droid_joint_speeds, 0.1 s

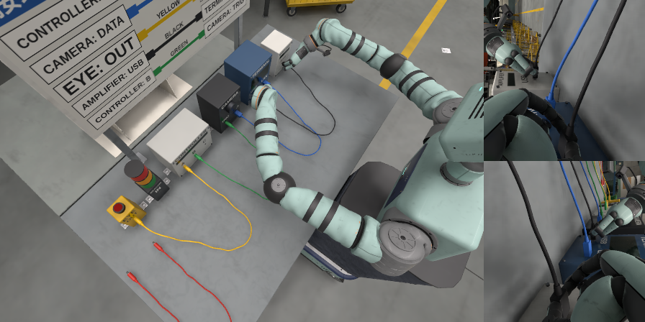R joints 66 53 -30 70 115 -75 -66, 687 -246 47, 58 2 -82, -3 100 1, 6, tips 18 26 91, 15 50 92, 6 38 53. L joints 90 28 -59 63 94 -54 -40, 687 -45 46, 57 -2 -82, 3 100 -1, 6, tips 16 -26 91, 16 -51 92, 6 -38 52. Torso joints 165. Base. Camera 381 481 821, 22 -32 -92, -79 -61 2

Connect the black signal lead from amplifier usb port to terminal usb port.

[0.02, -0.01, 0.00, -0.04, 0.00, -0.01, -0.01, 1.00, 0.000, 0.000, 0.000, 0.000, 0.000, 0.000, 0.000, 0.000, 0.000, 0.00, -0.01, 0.01, -0.04, 0.02, 0.00, -0.04, 1.00, 0.000, 0.000, 0.000, 0.000, 0.000, 0.000, 0.000, 0.000, 0.000, 0.000, 0.000, 0.000, 0.00]
